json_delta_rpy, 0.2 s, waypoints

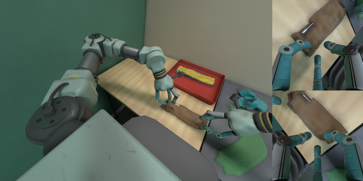R 407 -97 71, -1 54 -84, 15 -83 -54, 34, tips 0 -25 145, 22 13 145, -22 12 145. L 405 85 71, 0 -55 -84, -14 -83 54, 36, tips 0 25 147, 23 -13 147, -23 -13 146. Base. Camera 84 49 481, 49 41 -77, 64 -77 0

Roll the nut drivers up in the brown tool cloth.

{"right": {"position": {"x": -5.2, "y": -7.4, "z": 0.4}, "rotation": {"roll": -4.0, "pitch": -1.3, "yaw": 1.6}, "grip": 0.20, "thumb": {"thumb_x": 0.0, "thumb_y": 3.0, "thumb_z": -1.0}, "index": {"index_x": -5.0, "index_y": -3.0, "index_z": -1.0}, "middle": {"middle_x": 5.0, "middle_y": -3.0, "middle_z": -1.0}}, "left": {"position": {"x": -4.5, "y": 10.6, "z": 1.4}, "rotation": {"roll": 4.2, "pitch": -1.0, "yaw": -2.5}, "grip": 0.20, "thumb": {"thumb_x": 0.0, "thumb_y": -1.0, "thumb_z": 0.0}, "index": {"index_x": -1.0, "index_y": 1.0, "index_z": 0.0}, "middle": {"middle_x": 1.0, "middle_y": 1.0, "middle_z": 0.0}}}
